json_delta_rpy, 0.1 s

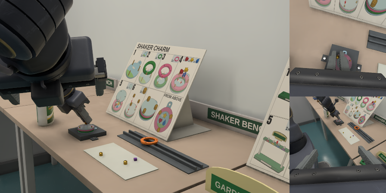R 278 -92 266, 26 82 -51, 96 -25 8, 110. L 456 453 46, 54 24 -81, 39 -92 0, 9. Camera 200 -570 370, 40 89 -23, 91 -41 1

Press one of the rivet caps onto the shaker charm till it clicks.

{"right": {"position": {"x": -0.3, "y": -0.1, "z": 0.1}}, "left": {"position": {"x": 0.8, "y": -0.5, "z": -1.0}, "grip": 0.00}}
